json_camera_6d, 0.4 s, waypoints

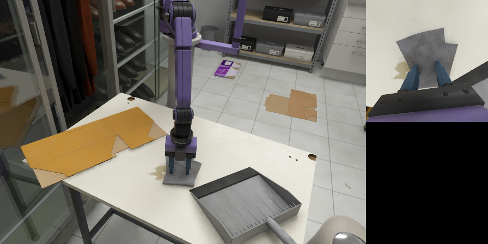R -12 155 927, -5 81 58, 100 7 0, 42. Camera 677, 5 -81 -58
{"arm": {"position": [-0.012, 0.155, 0.927], "rotation": [0.040, -0.577, 0.816, 0.998, 0.068, -0.001], "gripper": 0.042}}

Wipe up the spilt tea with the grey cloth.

{"arm": {"position": [-0.055, 0.175, 0.897], "rotation": [0.039, -0.576, 0.816, 0.998, 0.064, -0.002], "gripper": 0.042}}
